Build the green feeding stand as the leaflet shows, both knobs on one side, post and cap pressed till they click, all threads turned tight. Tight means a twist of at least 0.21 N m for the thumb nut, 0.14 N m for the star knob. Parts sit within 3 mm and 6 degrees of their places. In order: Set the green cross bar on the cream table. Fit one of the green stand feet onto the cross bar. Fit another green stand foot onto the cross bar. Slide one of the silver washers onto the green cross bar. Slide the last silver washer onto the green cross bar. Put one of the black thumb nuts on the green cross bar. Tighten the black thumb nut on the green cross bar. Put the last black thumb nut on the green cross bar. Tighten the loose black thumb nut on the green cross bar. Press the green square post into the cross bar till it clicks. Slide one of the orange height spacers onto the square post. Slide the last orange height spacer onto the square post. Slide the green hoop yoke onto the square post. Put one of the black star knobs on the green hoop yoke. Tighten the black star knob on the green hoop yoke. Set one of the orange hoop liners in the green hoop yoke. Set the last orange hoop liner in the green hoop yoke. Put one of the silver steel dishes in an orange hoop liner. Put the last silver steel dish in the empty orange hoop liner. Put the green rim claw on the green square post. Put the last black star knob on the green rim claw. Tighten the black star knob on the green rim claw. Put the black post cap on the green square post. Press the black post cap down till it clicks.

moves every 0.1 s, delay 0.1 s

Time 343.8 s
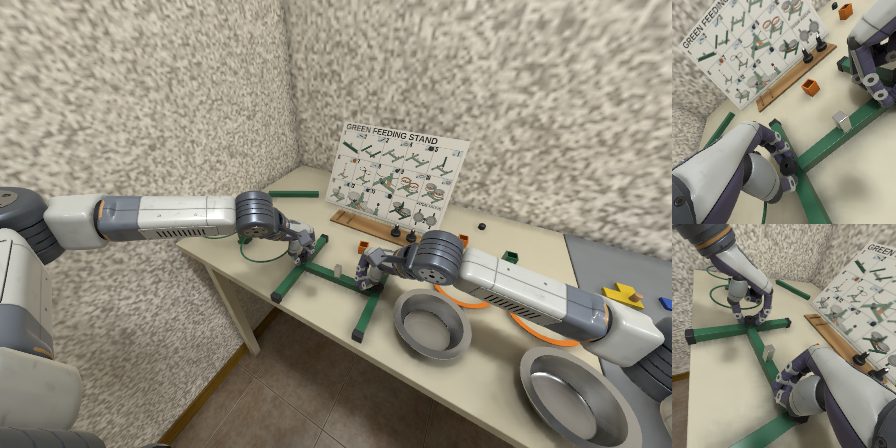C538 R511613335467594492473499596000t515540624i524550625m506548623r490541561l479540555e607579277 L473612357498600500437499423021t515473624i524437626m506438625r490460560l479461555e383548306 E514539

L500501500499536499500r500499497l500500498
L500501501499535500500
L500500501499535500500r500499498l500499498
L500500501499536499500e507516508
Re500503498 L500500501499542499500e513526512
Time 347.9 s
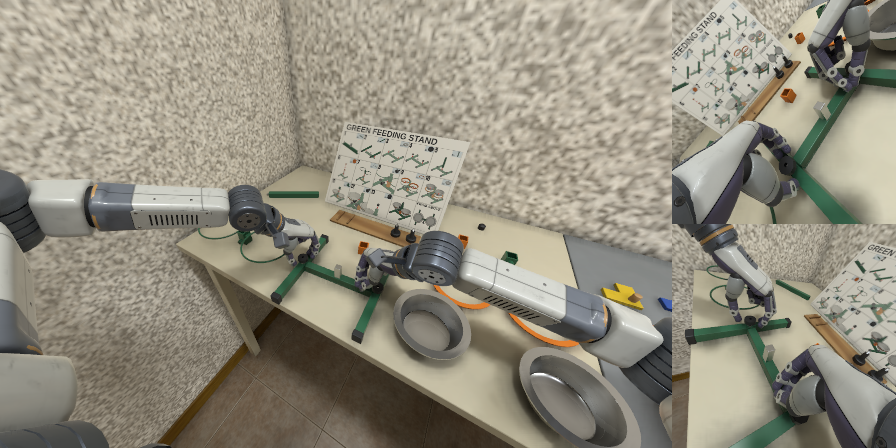C538 R511614335467594492473499596000t515540624i524550625m506548623r490541561l479540555e607579277 L473613356499600499432498427038t515479624i524427625m506427625r490460566l479461559e384542306 E514539

L500500503501460501500e507523510
L500500502500455501500
L501500501501451500500
L501500501501450501500e537500527
L500501501500451501500t500495500i500505500m501505500
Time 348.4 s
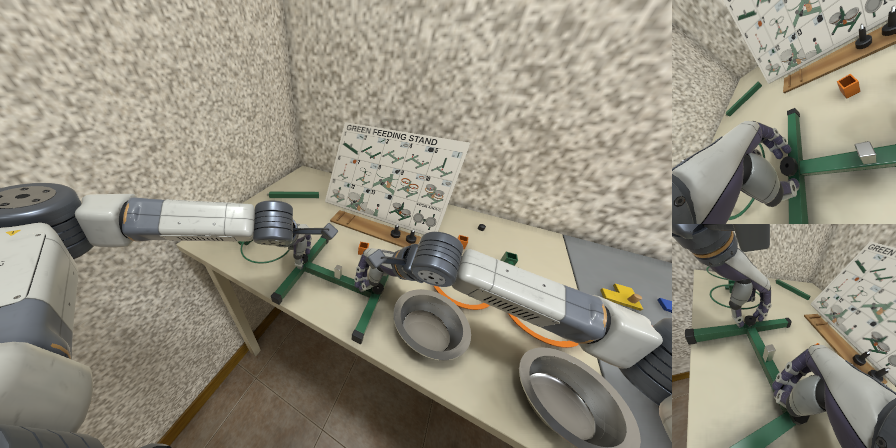C538 R511614335467594492473499596000t515540624i524550625m506548623r490541561l479540555e607579277 L473612357500600500509500400038t515479624i524427625m506427625r490460566l479461559e394549316 E514539

L500501501500450501500e544501525
L500501501500458501500t500495500i500505500m500505500
L501500500500477501500t500499500i500505500m500505500
Lt501501500i500505500m500505500
L500501501499501501500t501501500i500506500m500505500
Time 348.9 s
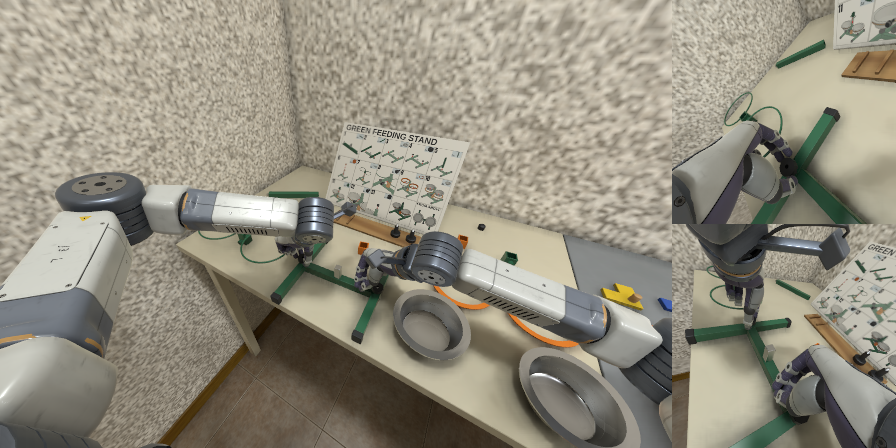C538 R511614335467594492473499596000t515540624i524550625m506548623r490541561l479540555e607579277 L472612357500600500562500422025t514475625i524435626m506435625r490460566l479461559e408550323 E514539

Li500506500m500505500
L501500501500502500500i500506500m500505500
L501500501500510500500i499500500m500505500
Rt500504499 L501501500499530500500t500496499i499503499m500501499
L501501500499547500500t501491498i499505498m500502498r500500499l500500499e462495479
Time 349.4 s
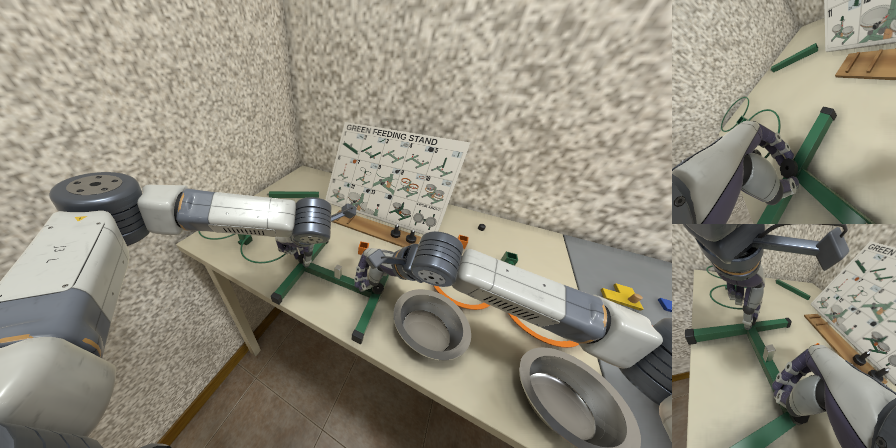C538 R511614335467594492473499596000t515540624i524550625m506548623r490541561l479540555e607579276 L472613357499600499543500410022t515476625i524438626m506440626r490460566l479461559e403550321 E514539

L501501500499554499500t501488497i499508497m500504497r500500497l500500497
L501501500499554499500t500488497i499509497m500505498
L501500500500551499500r500500497l501500498e468499474
L500500499500546499500t500489498r500500497l501499498e477492479
L500500500499541499500m499505498l501499498
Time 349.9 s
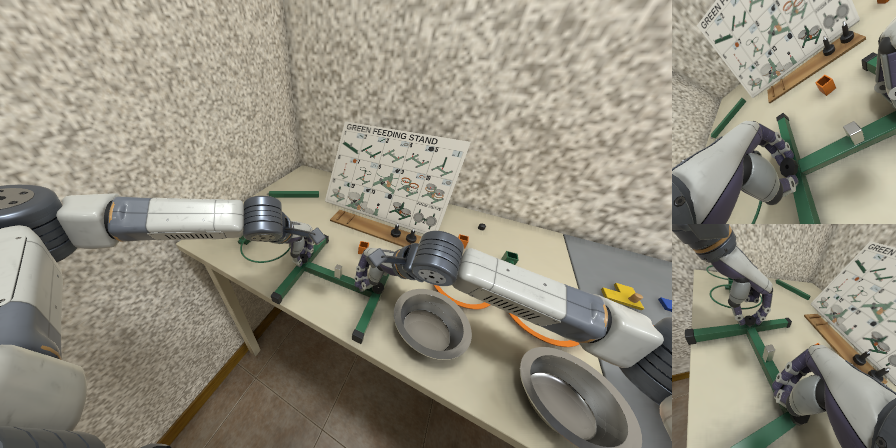C538 R511613335467594492473499596000t515541624i524550625m506547622r490541561l479540555e607579277 L473612357498600500451499413020t515474624i525438626m507440625r490460562l479460556e384547308 E514539

L500501500499537499500r500500497l500500498
L499501501499536499500l500500498
Rt500503499 L499501501499535500500r500499497l500500498
L499501501500535500500
L499500501499535499500l500499498
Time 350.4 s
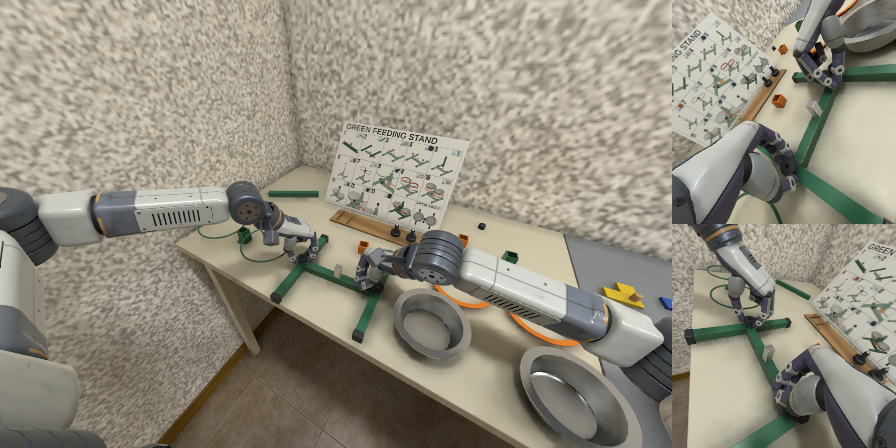C538 R511613335467594492473499596000t515540624i524550625m506548622r490541561l479540555e607579277 L473612356498600500407498463019t516473624i525438626m506441625r490459558l479460552e383548306 E514539

L499500501499539499500t499490497r499499499
L499501501499544500500
L499501501499548500500
L498501501499552500500t498491498r500499499
L498500502499554500500
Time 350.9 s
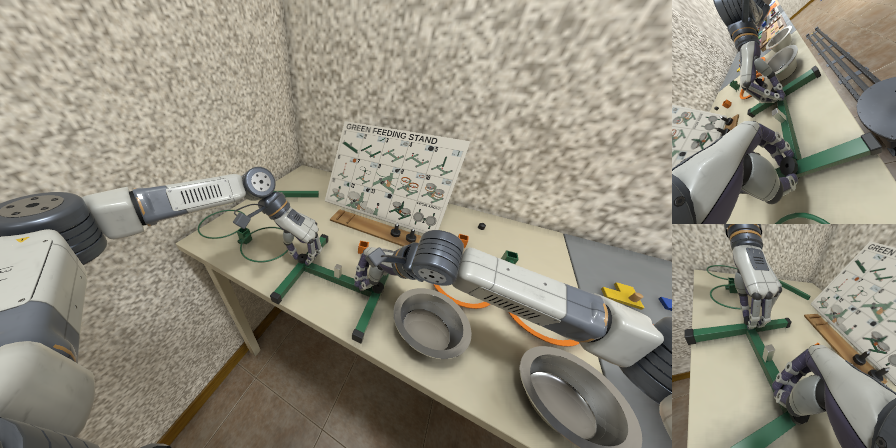C538 R511613335467594492473499596000t515540624i524550625m506548623r490541561l479540555e607579277 L473612356499600501410499544019t515472624i525437626m506440625r490458556l478459551e394555316 E514539

L498500502498556501500e548502527
L498501501498556501500
L498501501499554501500t501492498i497511496m500507497e544497518
L498501501499555501500
Re500502499 L498500502499555501500e539484511
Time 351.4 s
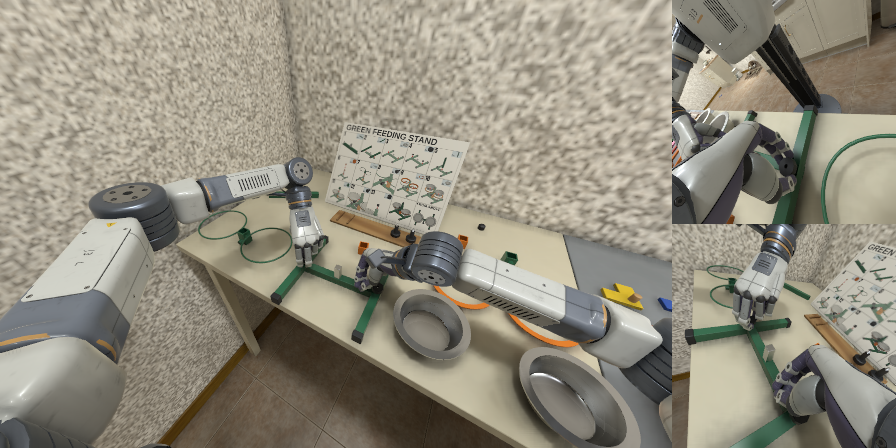C538 R511613335467594492473499596000t515541624i524550625m506548623r490541561l479540555e607579277 L473612356500600500493500600019t513473624i524438626m506440625r490457556l478459551e418555327 E514539

L498500503499544501500e529478507
Rt500504499 L498500503500522501500
L498500502500507501500
hold
L499500502t503490498i499509498m500505498
